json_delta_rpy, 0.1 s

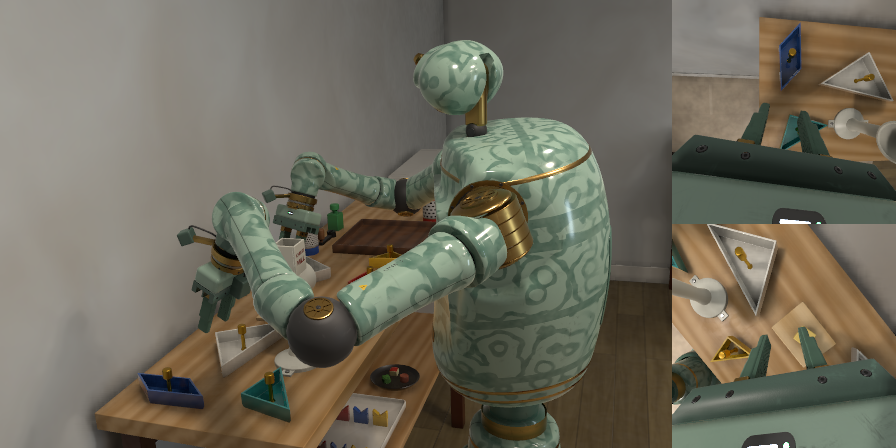R 480 -257 142, 27 30 -91, 75 -66 0, 40. L 529 171 192, 37 -18 -91, -43 -90 1, 41. Base. Camera 158 1317 709, 12 -95 -29, -99 -11 -7

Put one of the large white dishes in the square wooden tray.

{"base": {"forward": -10.0, "left": -11.1, "turn_left": -0.7}}
